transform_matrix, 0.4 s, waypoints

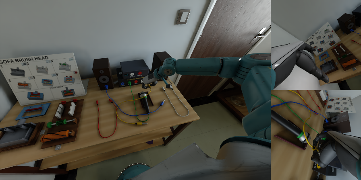R 541 -300 82, 25 -29 -92, 50 85 -14, 0, tips 16 35 106, 27 56 109, 7 45 63. L 418 379 418, 0 0 -100, -100 0 0, 96, tips 15 12 123, 21 -106 124, 4 -106 125. Base. Head -23 47. Camera 162 -32 530, 63 -27 -73, -39 -92 0
right matrix: -0.828 0.501 0.252 0.541 0.428 0.855 -0.295 -0.300 -0.363 -0.136 -0.922 0.082; gripper: 0.000; thumb: 0.016 0.035 0.106; index: 0.027 0.056 0.109; middle: 0.007 0.045 0.063
left matrix: -0.001 -1.000 0.003 0.418 -1.000 0.001 -0.001 0.379 0.001 -0.003 -1.000 0.418; gripper: 0.096; thumb: 0.015 0.012 0.123; index: 0.021 -0.106 0.124; middle: 0.004 -0.106 0.125
base: 0.000 0.000 0.000
head: -0.405 0.821

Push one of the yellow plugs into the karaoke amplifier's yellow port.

right matrix: -0.893 0.205 0.400 0.560 0.176 0.978 -0.108 -0.336 -0.413 -0.026 -0.910 0.047; thumb: 0.019 0.045 0.100; index: 0.021 0.045 0.102; middle: 0.007 0.044 0.063
left matrix: 0.000 -1.000 0.000 0.418 -1.000 0.000 0.000 0.379 0.000 0.000 -1.000 0.418
head: -0.402 0.820
